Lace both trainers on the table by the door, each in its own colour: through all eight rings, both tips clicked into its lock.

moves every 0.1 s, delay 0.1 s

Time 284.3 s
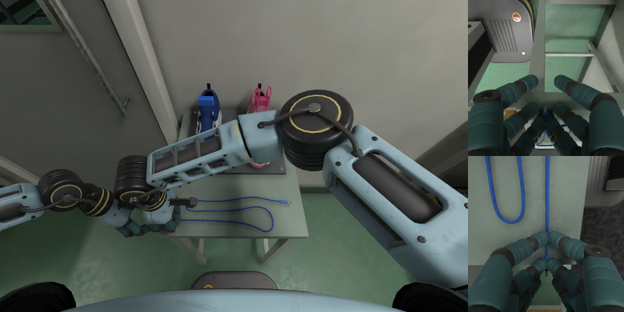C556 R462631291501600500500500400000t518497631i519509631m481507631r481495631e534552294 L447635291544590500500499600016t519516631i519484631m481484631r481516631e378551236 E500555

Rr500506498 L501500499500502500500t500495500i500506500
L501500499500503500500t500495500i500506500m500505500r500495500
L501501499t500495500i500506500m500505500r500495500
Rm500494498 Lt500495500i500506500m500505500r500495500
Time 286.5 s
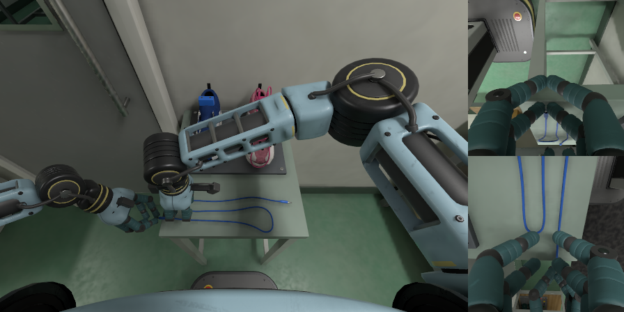C556 R476617298486599503502504400014t519485631i519515631m481515631r481485631e560542301 L448630291544590499503499600000t519507631i519494631m481492631r481508631e378550236 E500555

R539475529504496519500 L523470531507498493500
R536476529504496519500 L526469534507498492500t500498499
R528478529504496519500 L526471535507498491500
R519481529504496519500 L525473536507498491500e506504535
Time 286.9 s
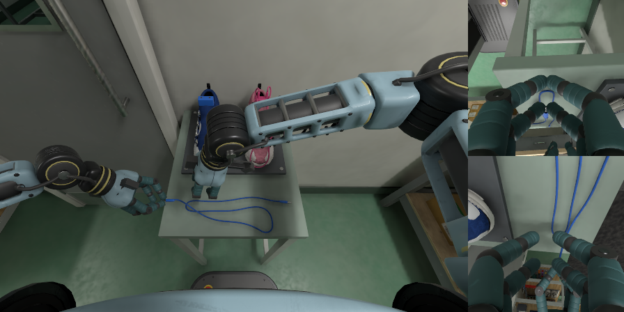C556 R488608308463593507506509401014t519485631i519515631m481515631r481485631e586542297 L456620302551586507500492600000t519507631i519494631m481492631r481508631e378551242 E500555

R508484528504496520500 L523477537508498492500e508503536
R501486528505496520500 L522481537508498492500e509503536
R497487528505496520500 L521485537507498492500e511503537
R495487528505496520500 L521488537507498493500
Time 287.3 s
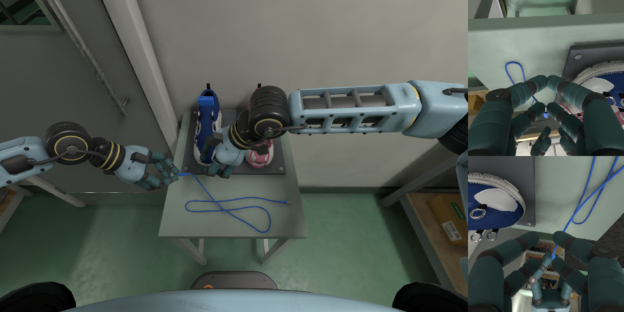C556 R490602319442581508508516402014t519485631i519515631m481515631r481485631e596548293 L464611316559579515497484599000t519507630i519494631m481492631r481508631e380552252 E500555

R495488527504496521500 L520489537507498493500i500503498
R495488527505496520500 L520490536507498493500
R496490524504497518500 L517492532506498494500
R496492519504498515500 L514494525505498495500
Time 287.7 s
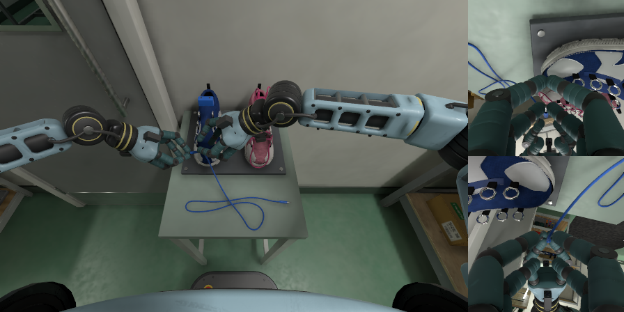C556 R487597329424564508509523403014t519485631i519515631m481515631r481485631e599556290 L471607330565572521494477597000t519507630i519494631m481492631r481508631e384553261 E500555

R496497511 L508497515
R495502503 L504498506
R494505499 L501499500501500500500
R493506498500500501500
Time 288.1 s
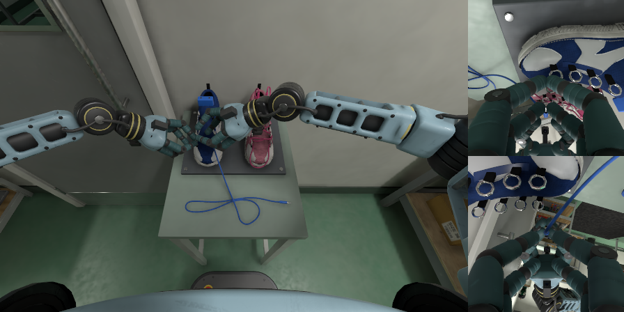C556 R486596334418556509508526404014t519485631i519515631m481515631r481485631e599559290 L474606335568570524492474596000t519507630i519494631m481492631r481508631e385554263 E500555

R494506499
R496505499 L501501498
hold
hold
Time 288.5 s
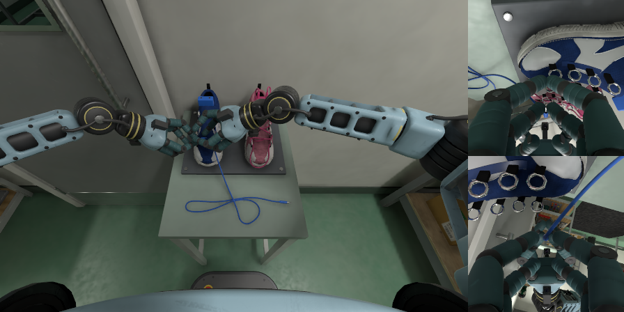C556 R484598334417555509507526404014t519485631i519515631m481515631r481485631e597561291 L474606335567570525492474596000t519507630i519494631m481492631r481508631e385554263 E500555

hold
hold
hold
R500500498
hold
R500500497
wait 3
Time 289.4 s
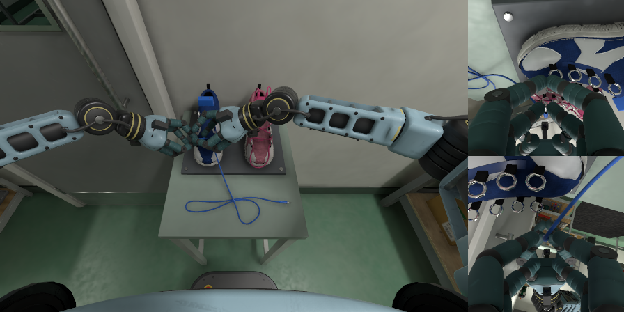C556 R483598334417555509507526404014t519485631i519515631m481515631r481485631e597560291 L474606335568570525492474596000t519507630i519494631m481492631r481508631e385554263 E500555

R500500498t500505500i500495500m500495500r500505500
R500499498
Rt500505500i500495500m500495500r500505500
Rt500505500i500494500m500495500r500505500
Rt500501500i500497500m500495500r500505500
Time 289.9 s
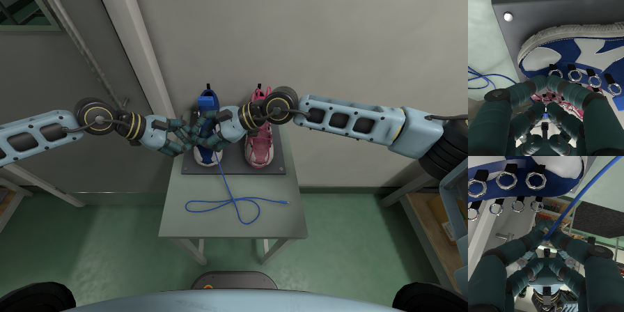C556 R483598334417555509507526404005t518490631i519511631m481510631r481490631e597560291 L474606335568570525492474596000t519507630i519494631m481492631r481508631e385554263 E500555

Ri500499500m500495500r500505500
Rt500504498i500494497m500496498r500504498
Rt500508497i500489495m500492496r500508496
Rt500508497i500489495m500492495r500508495
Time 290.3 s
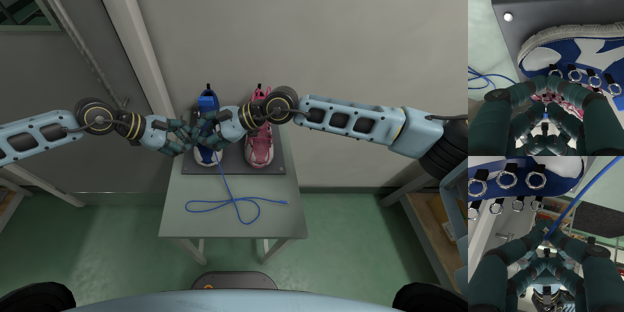C556 R483598334417555509507526404003t518490631i519510632m481507631r481493631e597560291 L474606335568570525492474596000t519507630i519494631m481492631r481508631e385554263 E500555

Ri500488495m500492496r500508496 Lt500499499
Lt500501500i500501499m500502499r500498499
Lt500505500i500495500m500497500r500502500
Lt500507501i500491501m500494500r500505500
Lm500494500r500505500
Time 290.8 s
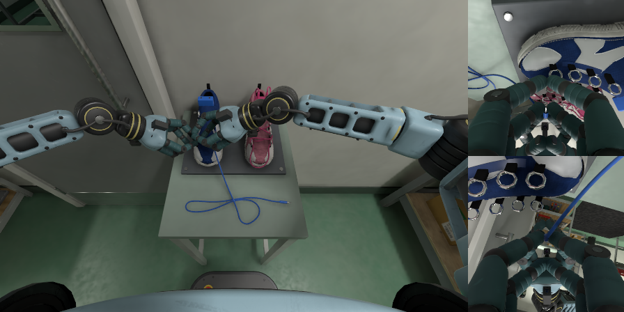C556 R483598334417555509507526404002t518491631i519510631m481506630r481494630e597560291 L474606335568570525492474596002t519510630i519492630m481491631r481509631e385554263 E500555

hold
Lm500498500
hold
Li500501500
L498501498i500501500
R500501498 L495502499
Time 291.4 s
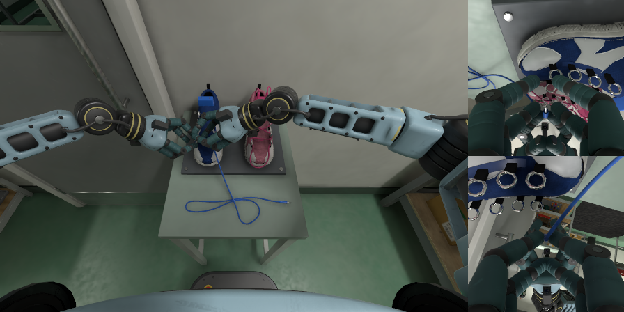C556 R483598334417555509507526404002t518491631i519510631m481506630r481494630e597560291 L474606335568570525492474596013t519515631i519486631m481486631r481514631e385554263 E500555

R501504501501502498500 L489503500501500501500
R502508505502505496500 L485505503501501503500
R502512509503507494500 L481507509503502507500
R502515510503508494500 L482509515504503512500
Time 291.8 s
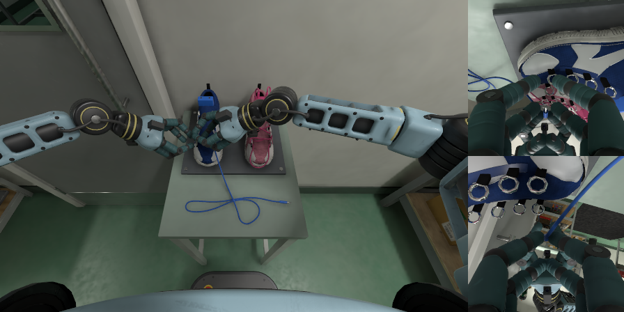C556 R483599335418557511506527404002t518491631i519510631m481506630r481494630e597560291 L470607336567570525493473596012t519515631i519486631m481486631r481514631e384554262 E500555

R502516508502507495500 L490512514504501514500
R501514504502505497500 L500514508503500513500
R500512500501503498500 L506513502502499511500
R499509498 L507510499501498508500
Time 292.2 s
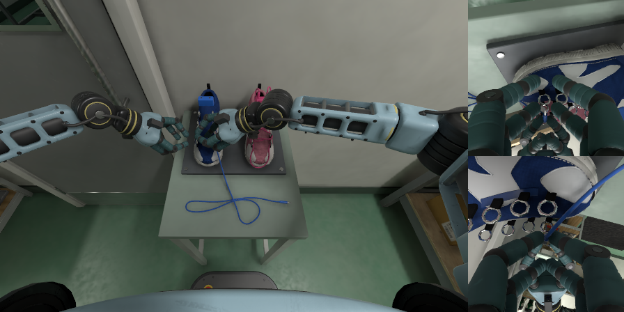C556 R484605339423561519500529404002t518491631i519510631m481506630r481494630e595558293 L466611341556579527499468595012t519515631i519486631m481486631r481514631e387553266 E500555

L505506498
hold
L501501498500500501500
hold
